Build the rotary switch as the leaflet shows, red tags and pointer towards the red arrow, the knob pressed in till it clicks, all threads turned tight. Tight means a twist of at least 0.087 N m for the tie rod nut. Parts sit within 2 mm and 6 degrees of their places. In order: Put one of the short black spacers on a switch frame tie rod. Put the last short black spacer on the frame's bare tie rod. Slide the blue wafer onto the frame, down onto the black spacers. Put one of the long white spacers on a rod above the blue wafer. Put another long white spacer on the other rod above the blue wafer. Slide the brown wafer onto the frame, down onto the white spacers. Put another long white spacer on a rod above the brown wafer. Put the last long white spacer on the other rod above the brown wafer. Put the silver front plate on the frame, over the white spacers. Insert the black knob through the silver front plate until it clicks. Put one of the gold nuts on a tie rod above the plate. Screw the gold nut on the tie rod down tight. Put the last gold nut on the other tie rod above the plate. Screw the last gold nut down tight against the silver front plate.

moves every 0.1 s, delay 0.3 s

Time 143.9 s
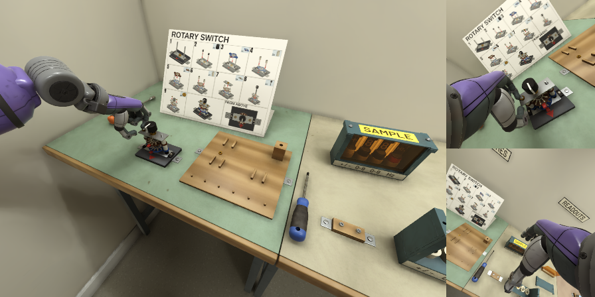C542 R547493295500600500541500591096t515488623i521606624m504606625r487607622e593486243 L439583359502600505459505409008t516469606i517435608m506456574r490460566e382532276 E525542

L507501506i501505498
L503500507i500502499
hold
Li499499501
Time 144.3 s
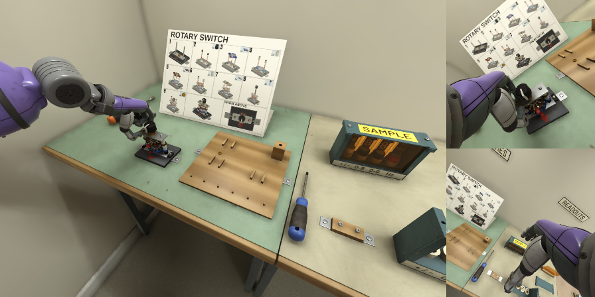C542 R547493295500600500541500591096t515488623i521606624m504606625r487607622e592486243 L443583359502600504458505409009t517470606i518436608m506456574r490460566e382532278 E525542

Li500499501
L500500500500501500500
L497500502500505500500t500497499i500503499m500500499r500500499
L495500504501509500500t500499500i500501500m500500501r500500501
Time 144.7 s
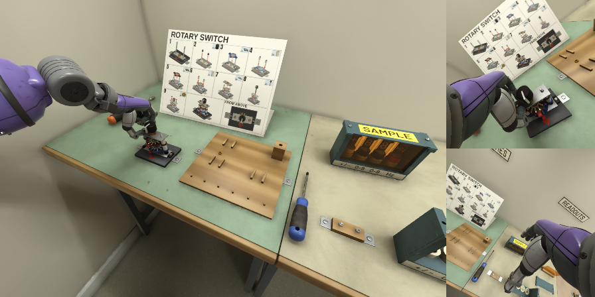C542 R547493295500600500541500591096t515488623i521606624m504606625r487607622e592486243 L444583360502600504458505409008t517470606i518437608m506456574r490460566e383532279 E525542

L495501504501510500500t500498499i500502499m500500499r499500500
L497502502500508500500t500500501i500499500m500500501r500500501
L499502501500504500500
Lt500501501
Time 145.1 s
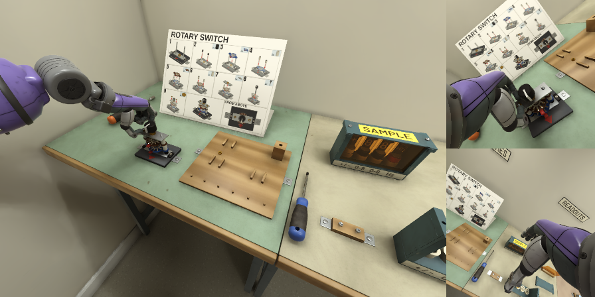C542 R547493295500600500541500591096t515488623i521606624m504606625r487607622e592486243 L442583361503600505451506413006t517468606i518438608m506456574r490460566e383532279 E525542

hold
Lt500502501
Lt500499501i500503500
L500503500t500496501i501505500
L500504500
L500505500i501505500
